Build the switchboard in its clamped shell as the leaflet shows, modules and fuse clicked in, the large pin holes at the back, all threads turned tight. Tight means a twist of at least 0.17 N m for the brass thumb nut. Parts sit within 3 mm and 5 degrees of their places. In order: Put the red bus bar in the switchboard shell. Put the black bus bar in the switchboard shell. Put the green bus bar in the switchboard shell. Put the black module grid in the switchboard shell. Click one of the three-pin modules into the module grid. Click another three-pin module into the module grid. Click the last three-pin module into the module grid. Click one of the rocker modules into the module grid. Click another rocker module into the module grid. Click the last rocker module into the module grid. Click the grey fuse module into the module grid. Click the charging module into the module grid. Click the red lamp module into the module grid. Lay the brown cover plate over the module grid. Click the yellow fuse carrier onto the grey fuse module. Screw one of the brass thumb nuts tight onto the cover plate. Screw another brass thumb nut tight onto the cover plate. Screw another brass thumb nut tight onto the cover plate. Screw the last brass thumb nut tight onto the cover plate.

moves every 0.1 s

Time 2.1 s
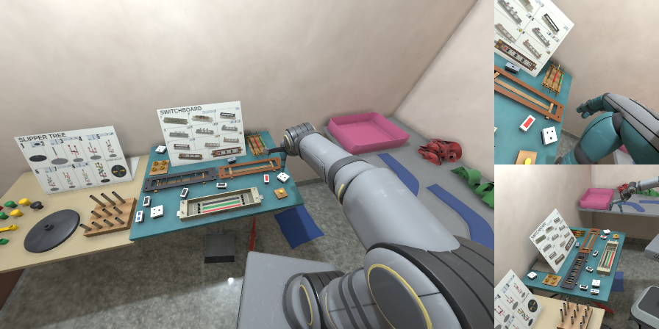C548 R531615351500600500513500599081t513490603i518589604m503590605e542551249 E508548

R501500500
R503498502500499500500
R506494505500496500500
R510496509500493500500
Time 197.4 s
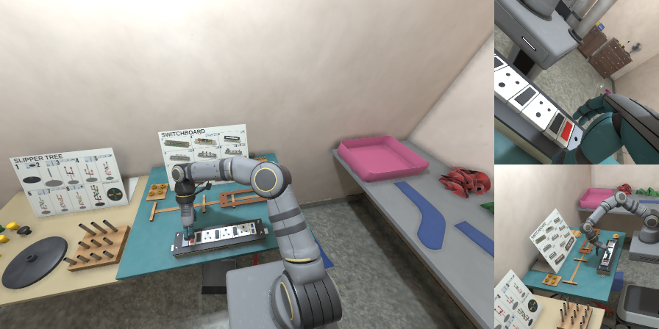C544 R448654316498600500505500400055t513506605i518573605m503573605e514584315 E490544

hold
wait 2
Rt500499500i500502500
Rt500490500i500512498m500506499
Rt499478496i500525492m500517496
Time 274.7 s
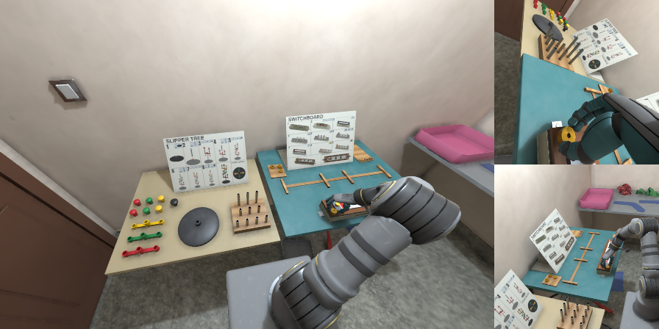C544 R591660339501600499414501550024t513521604i520557605m506558605e567567284 E490544

R501500500499429501500t500498500i500502500
R500500500499434501500t500505500i500495500m499495500
R500501500499443501500t500505500
R500501501499459501500
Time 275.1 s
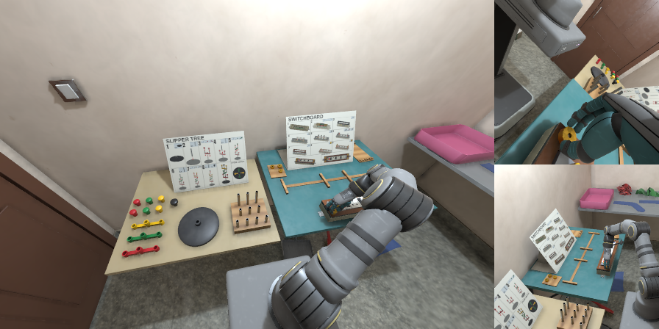C544 R591660339500600499402500479019t513523604i520554606m505555605e573577293 E490544

R500501501500477500500t500499500i500499500m500495500
R500501501500498500500t500505499i500497499m500498499
R500501500500518499500t500511497i499494498m500495498e498493496
R500501500500537499500t501517495i499491497m500494497
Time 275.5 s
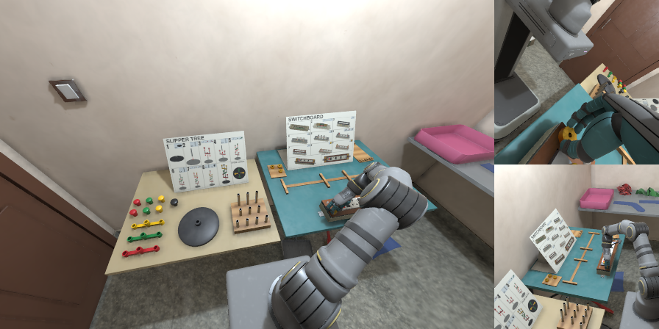C544 R591661339500600499402500478018t513524604i520553605m505554605e573578295 E490544

R500500501500553499500m500493497
R500500501500564500500m500492497
R500500501500569500500
R500500501500571500500
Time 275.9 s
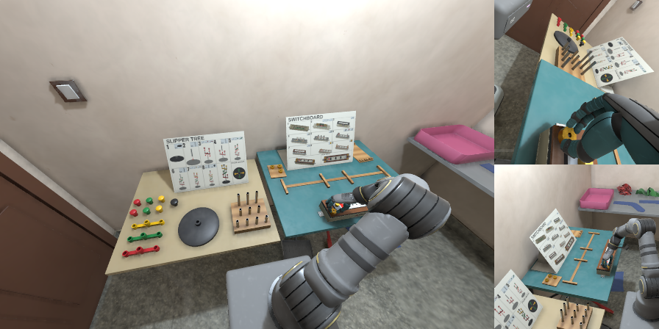C544 R591661339500600499413501550016t513525604i520553605m506554605e570570287 E490544

R500500501500571499500
R500501500500566499500
R501501500500556499500t501511497i499495499m499495498
R501501500500540499500t501505499i499498500m499498499
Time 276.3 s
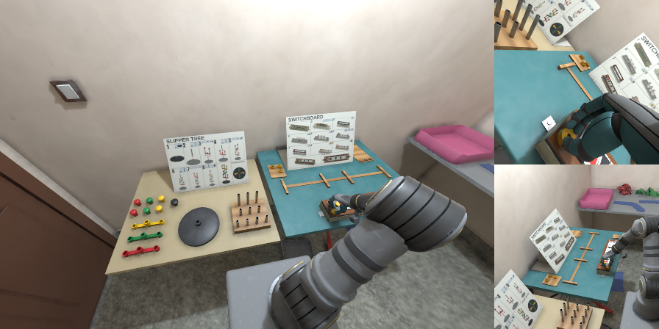C544 R591660339500600499470501595011t512528603i520550605m506553605e560561279 E490544

R501502500500522500500
R501502500500502500500t501501500
R501501500500482500500t500497501i500503500m500501500
R501501500500462500500t500493501i500506500m500505500
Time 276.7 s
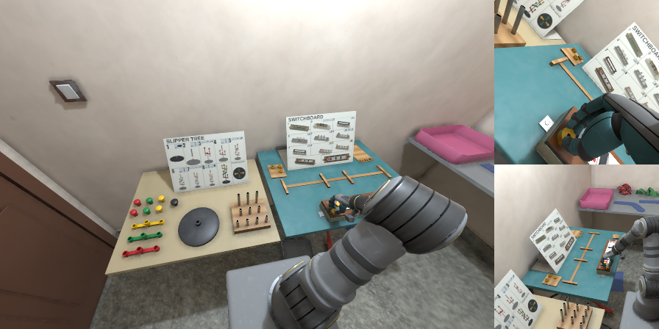C544 R591660339500600499471501596013t513528603i520553605m505554605e558559278 E490544

R501501500500445500500t500492501i500507500m500506501
R501501500500434501500t499491501i500506500
R501502500500429501500t499492501
R501501500499428501500t499496500i500501500
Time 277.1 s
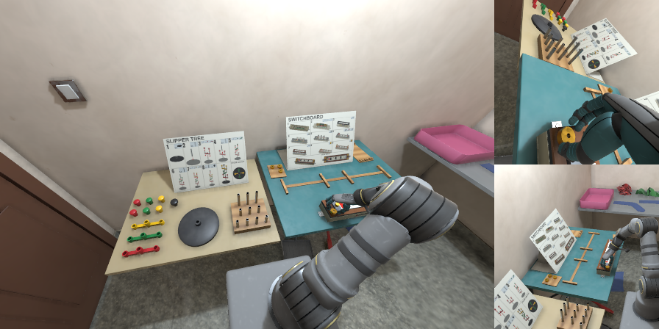C544 R591661339500600499414500551028t513519604i520559605m505559605e567567284 E490544

R500501500499428501500t500499500
R501500500499433501500t500506500i500496500m500495500
R501501500499443501500
R501501500500459500500i500496500m500494500
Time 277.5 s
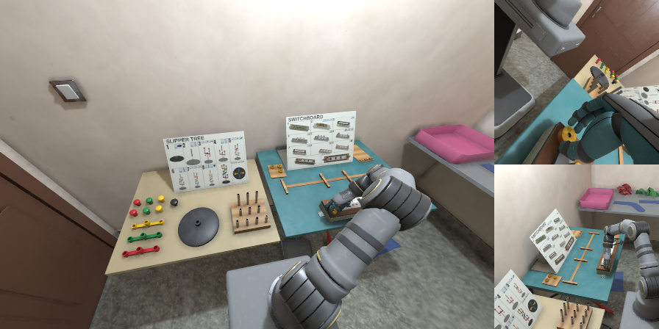C544 R591661339500600499402500479021t513523605i520556605m505555606e572577294 E490544

R500501500500476500500t500504500i500496500m500494500
R500500500500497500500t500499500i500496500m500499499
R500501500500517500500i500495500
R500501500500537499500t499505499i500499500m500496499
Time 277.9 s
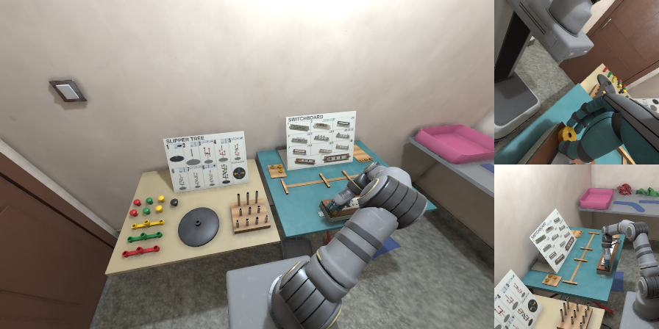C544 R591661339500600499402500478020t513522605i520553606m505555605e573578295 E490544

R500500500500553499500t500512497i499497499m500493498
R500499501500564499500t501518495i499494497m500490497
R501499501500569500500t502517495i499493497m500490496
R500499501500571500500t502517495i499492498m500489496
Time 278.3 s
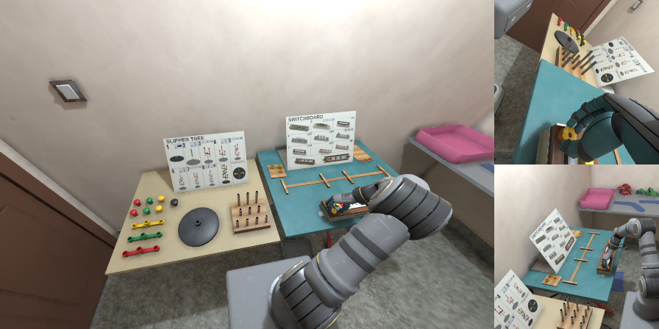C544 R591661339500600499413501549017t513524604i520553605m506554606e570570287 E490544

R500499500500571500500i499493498
R501499500500566499500m499490496
R501500499500556499500
R501500499500541499500
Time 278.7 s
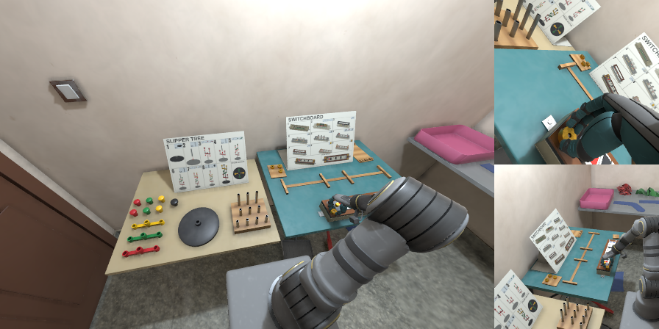C544 R591661339500600499470501595017t513524605i521552605m505553606e560561279 E490544

hold
R500500500500509500500
hold
R500500500
hold
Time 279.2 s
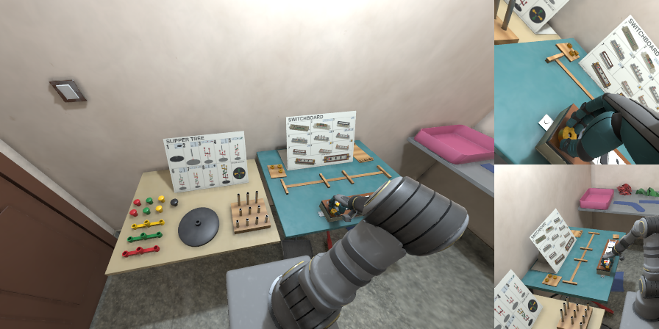C544 R591661339500600499483501599017t513524604i521553605m505554606e557559277 E490544

R500500500500497500500t501512497i499495499m500492497
R500499500500486500500t500504499i500498499m500497499
R500498500500472500500t500499500i500501500m500501500
R500498501500454500500t500499500i500501500m500501500
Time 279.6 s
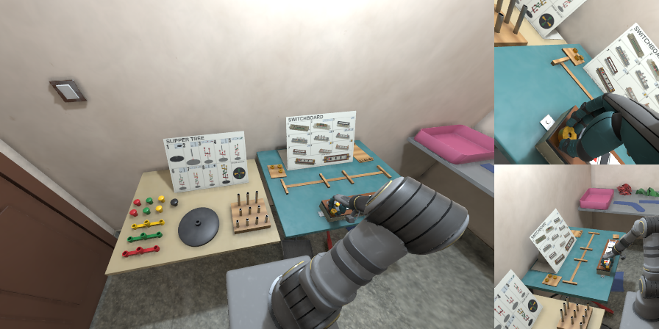C544 R591661339500600499470501595018t514523605i521554605m505554606e559560278 E490544

R500499501500441501500t499498500i500502500m500502500
R500500500500433501500t499498500i500503500m500503500
R500501500499430501500t499496500i500504500m500504500
R500500500499429501500
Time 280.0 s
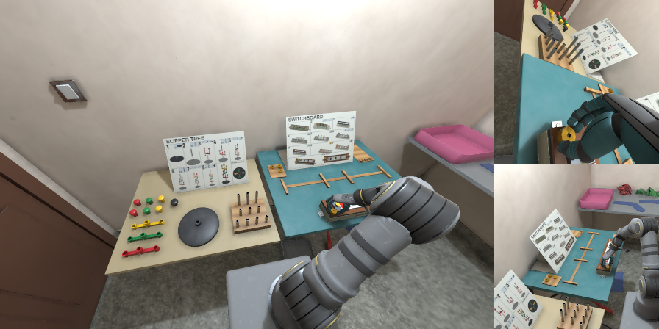C544 R591661339500600499414501550024t513521605i521557605m505557606e568568285 E490544

R500500500499430501500t499505500i499497500m500495499
R500500500499439501500i499495500m500493499
R500501501499450501500t500507500
R500501501500469500500t500501500i500495500m500500499
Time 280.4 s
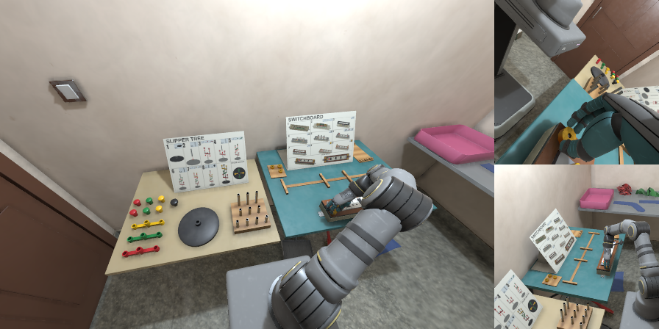C544 R591661339500600499402500479019t513523605i520554605m505555606e573578294 E490544

R500501501500487500500t500505499i500499500m500497499
R500501501500509500500t499511497i499496499m500495498
R500501501500527500500t500517494i499494497m500491497
R500501500500546499500t500518494i499492497
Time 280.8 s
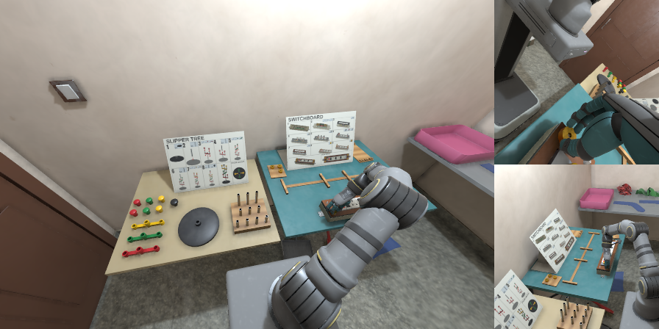C544 R591661339500600499402500478017t513525605i520553605m506554605e573578294 E490544

R499501501500559499500m499490496
R499501501500568499500
R500501501500571500500t500512497i499495499m499492498
R500501501500572500500t500506499i499498500m500495499
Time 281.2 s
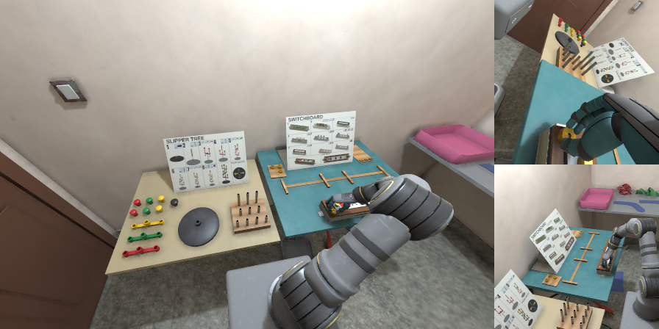C544 R591660339501600499413501548011t513528604i520551605m505553605e569569286 E490544

R501502501500571500500
R501503500500563500500t501505499
R501503499500551500500t501507498i499500500
R501503498500533500500
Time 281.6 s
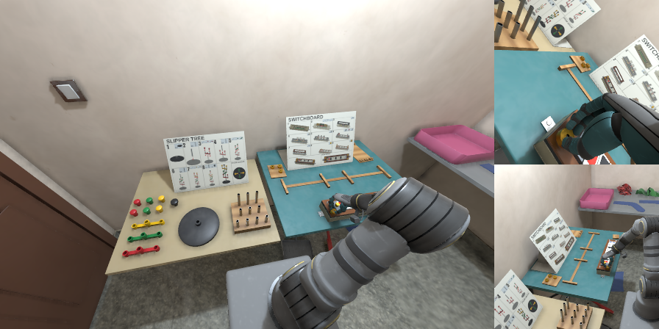C544 R591660340500600499468501595011t512528604i520549604m505552605e559560278 E490544

Rt502509497i500499499m500496498
hold
Rt502510497i500497499m500494498
Rt502511496i499496499m499493497
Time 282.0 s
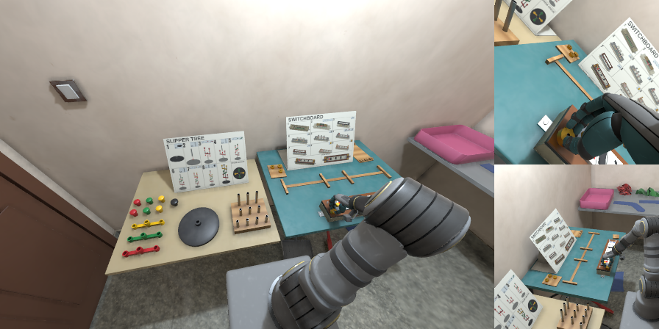C544 R591660339500600499482500598011t512529604i520551604m506553605e557559277 E490544

R500503500t502512496m499492497
R500503500499495500500t502510496i499497499m499493497
R501502500499484500500t502502499i500501500m500498499
R501502500499468500500t501494501i500507501m500504500
R500502500500451500500t500491501i500508501m501506500
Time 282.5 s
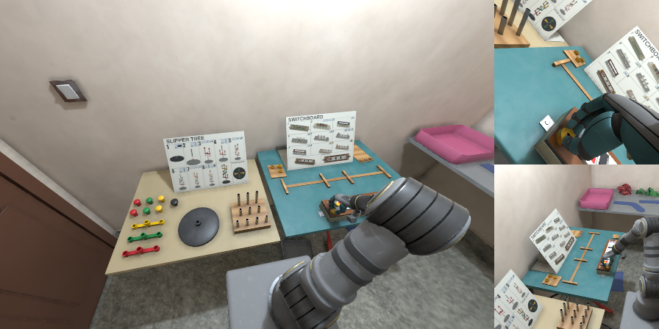C544 R591660339500600499466501594012t513528603i520552604m505553605e559560278 E490544

R500502500500438501500t499489501i500509501m501507501
R501502500499431501500t499489501i500504500
R501503500499436501500t498490501m500501500
R501504500499448501500t499497500
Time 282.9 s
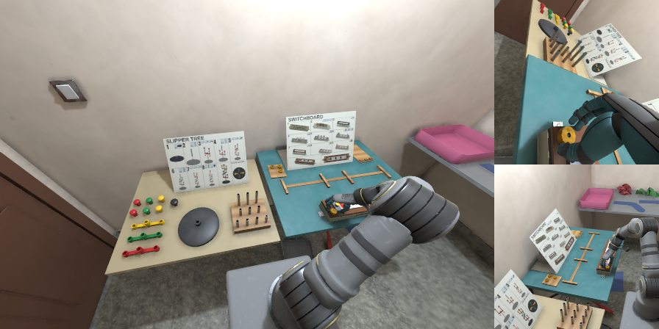C544 R591661339500600499412501547030t513518605i520559605m506560605e569569285 E490544

R500504500500464500500t500507500i500496500m500495500
R500503500500481500500t500507500
Rm500495500
Rt500505500i500496500m500495500
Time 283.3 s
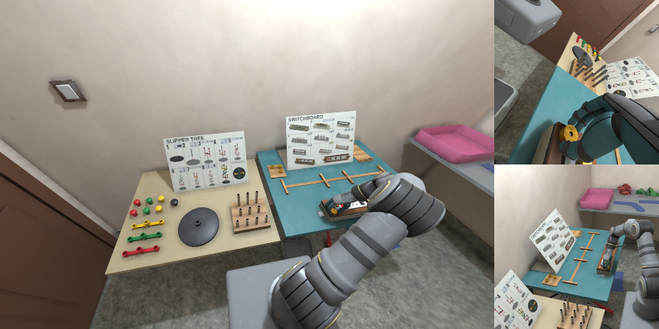C544 R591662339500600499401500517021t513522605i520556605m506555605e572574289 E490544

Rt500500499i500496500m500499500
R500500500i500496500
Rt501511497i500497499m499495498
Rt502522493i499493497m499490495
Rt502522493i499492497m499489495
hold
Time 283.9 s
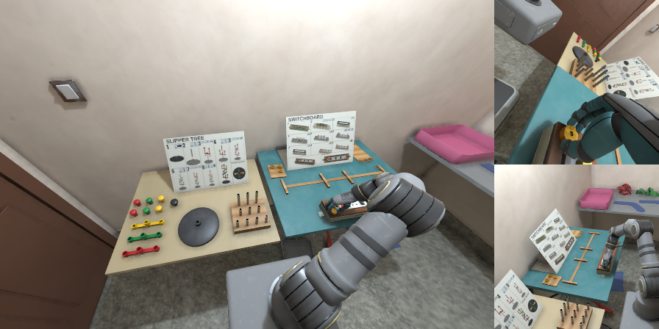C544 R591662339500600499401500517017t512524604i520554605m505554605e572574289 E490544

R499499500500504500500m500490496
R499499500500511500500
R499500500500523500500t503520493i498491497
R499499500500534500500t504522492m499489495
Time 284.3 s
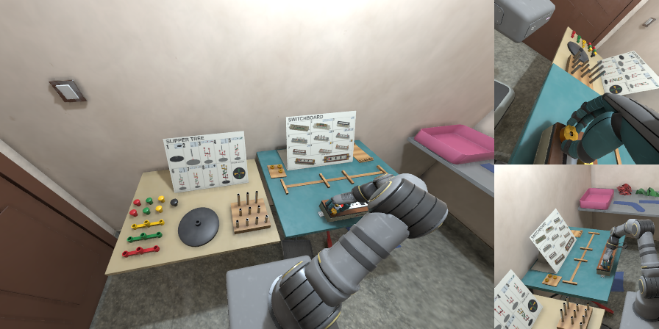C544 R591662339500600499404500528017t511524604i520554605m506554605e572572288 E490544

R499499500500543499500t505524491i498490497m499488495
R500499500500548499500t505526489i498489496m499487494
R500499501500549499500t504524491i498491497m499488495
R500499501500549500500t504519494i499493498m499490496
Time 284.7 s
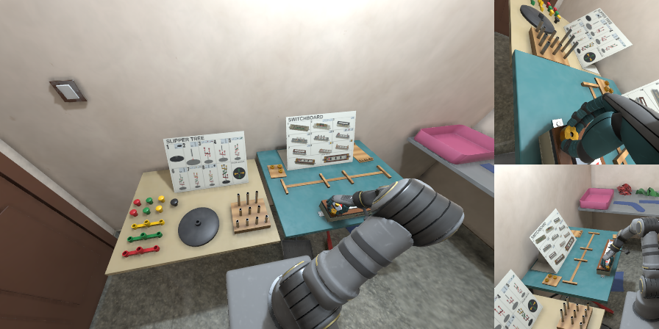C544 R591662339500600499431501572017t512525604i520553605m505554605e566565282 E490544

R500499501500545500500
R501500501500537500500t504522492i499492497m500488495
R501500500500525499500t504521493i498493498m500489496
R501500500500514499500t505524491i498492497m499487494
